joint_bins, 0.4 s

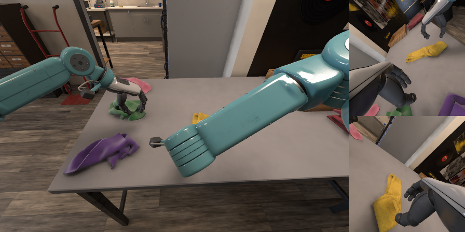R joints 118 11 -111 126 63 -107 144, 449 -87 916, 19 -11 -98, 84 -50 22, 47, tips 15 16 124, 21 78 125, 4 78 125. L joints 93 43 -72 92 94 -66 -17, 572 147 953, 0 0 -100, -46 89 0, 26, tips 15 -26 124, 21 -67 125, 4 -67 125. Torso joints 223. Base. Head 0 43. Camera 187 0 1282, 73 0 -68, 0 -100 0

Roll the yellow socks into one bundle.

135 91 118 96 161 117 161 129 128 128 128 128 128 128 128 128 128 129 128 128 129 128 127 129 69 128 128 128 128 128 128 128 128 128 127 128 128 128 128 128
